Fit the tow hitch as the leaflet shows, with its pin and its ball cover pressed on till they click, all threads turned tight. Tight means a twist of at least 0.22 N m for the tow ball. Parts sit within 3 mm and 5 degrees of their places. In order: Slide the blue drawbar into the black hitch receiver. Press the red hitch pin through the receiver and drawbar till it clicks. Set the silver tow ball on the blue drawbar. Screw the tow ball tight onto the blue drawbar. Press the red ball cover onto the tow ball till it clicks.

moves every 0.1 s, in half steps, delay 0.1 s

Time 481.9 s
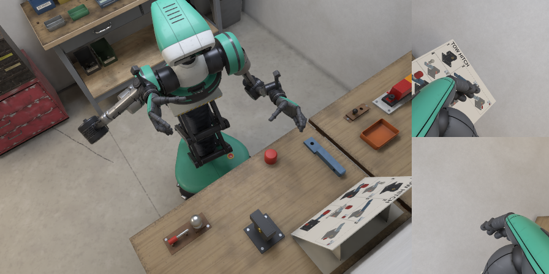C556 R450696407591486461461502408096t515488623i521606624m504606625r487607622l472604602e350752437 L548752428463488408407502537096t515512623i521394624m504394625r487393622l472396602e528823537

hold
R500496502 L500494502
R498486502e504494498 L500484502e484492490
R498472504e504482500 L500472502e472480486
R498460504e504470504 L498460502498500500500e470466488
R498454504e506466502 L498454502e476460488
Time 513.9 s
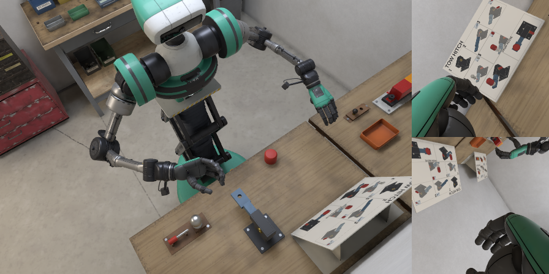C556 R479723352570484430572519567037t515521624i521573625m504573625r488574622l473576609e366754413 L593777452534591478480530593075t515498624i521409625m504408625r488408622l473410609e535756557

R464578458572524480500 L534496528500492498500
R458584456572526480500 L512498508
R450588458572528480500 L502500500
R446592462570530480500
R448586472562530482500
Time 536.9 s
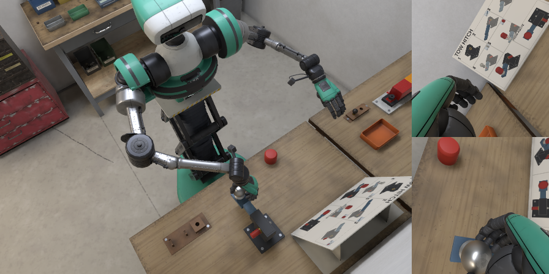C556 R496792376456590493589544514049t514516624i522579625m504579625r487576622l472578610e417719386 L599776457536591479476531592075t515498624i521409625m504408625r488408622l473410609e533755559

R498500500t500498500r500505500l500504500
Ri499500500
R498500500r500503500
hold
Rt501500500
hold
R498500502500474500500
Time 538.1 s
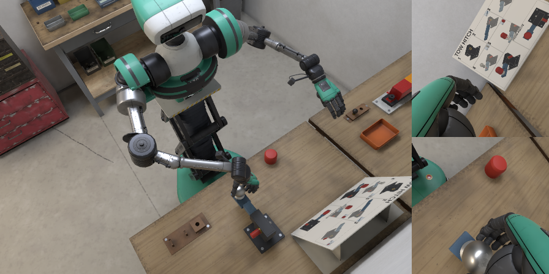C556 R496792377471590466559544568052t515514624i521580625m504580625r487581622l472583610e419719387 L599776457536591479476531592075t515498624i521409625m504408625r488408622l473410609e533755559

R492498502502382500500
R490500500502382500500
R490500498500380500500
R492500496500380500500
R494500494500382500500
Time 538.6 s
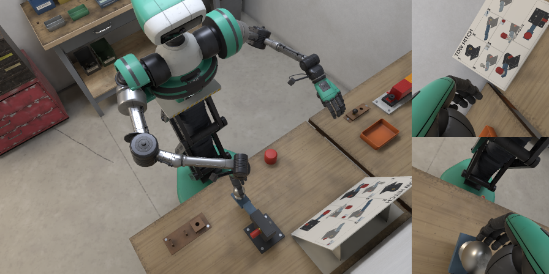C556 R495792377518590460465544582052t515514624i521580625m504580625r487581622l472583610e421719387 L599776457536591479476531592075t515498624i521409625m504408625r488408622l473410609e533756559

R494498492500382500500
R496498490500382500500
R498500488500382502500
R502500488500382500500e494480498
R504500490500382500500
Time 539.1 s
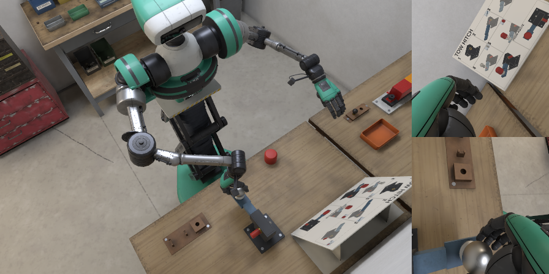C556 R495792376544590498410544504052t515514624i521580625m504580625r487581622l472583610e419717386 L599776457536591479476531592075t515498624i521409625m504408625r488408622l473410609e533756559

R506498492500382500500
R508502494500382500500
R510498494500382500500
R510498496500380500500
R512500500500380500500t500505500i500495500m500495500r500495500l500496500
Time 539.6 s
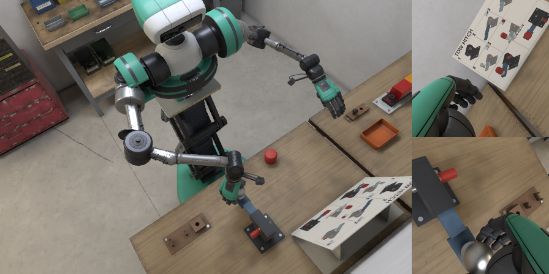C556 R496792375521590539457544421052t515514624i521580625m504580625r487581622l472583610e417713386 L599776457536591479476531592075t515498624i521409625m504408625r488408622l473410609e533755559

R510500504500382500500
R508500506500382500500t500505500i500495500m500495500r500495500
R508500508500382498500t500505500i500499500m500500499r500495500l500495500
R504500504500434498500t500517497i500493499m500498499
R496500496500530500500t501529492i500487497m500494498
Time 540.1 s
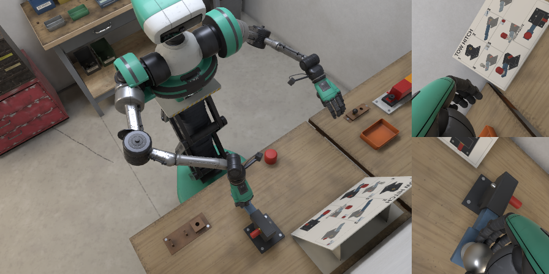C556 R497792376474590536552544427044t516517625i521575625m504576625r487575622l472578610e416713386 L599776457536591479476531592075t515498624i521409625m504408625r488408622l473410609e533755559

R490500490500596500500t501531491i500487497
R488500488498618500500t501528492i499486497m500490498r500499500l500499500e500492498
R488500490498622500500t501522495i499488498m500491499r500497500l500496500e504492500
R486500494500624500500t500518496i499490498m500493499
R484500500500622502500t500513498i499493499m500495499
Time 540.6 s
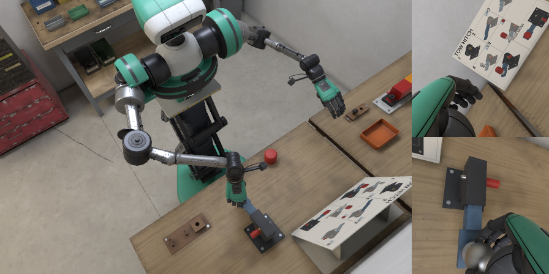C556 R497792376504590544493544410039t516520624i521573625m504576625r488571622l472573610e416713386 L599776457536591479476531592075t515498624i521409625m504408625r488408622l473410609e533756559

R486502504500620502500t500509499i499495499m500495499
R486502508500620502500t500506499i499496499m500496499
R488500510500620500500t500505499i499497499m500497499
R492500514500618500500t499504499i499498499
R494500516502618502500t499506499i499497499m500496499e512510504
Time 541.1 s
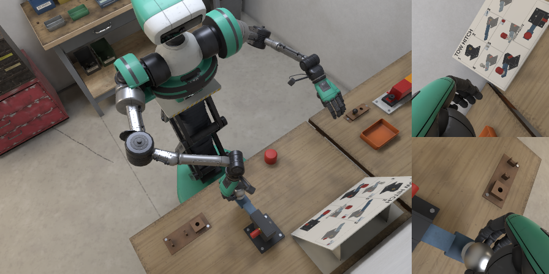C556 R495792375542590515416545469041t517519624i521574625m504576625r488570622l472571610e418715386 L599776456536591479476531592075t515498624i521409625m504408625r488408622l473410609e533755559

R498500516502618502500t500511498i500494499e512508504
R500500514500618500500t501517497i500491499m500495499e510508502
R504500514500618500500t501520496i499490498m500494498
R506500514502620500500m500494499
R508500514502620500500t501518497i499491499
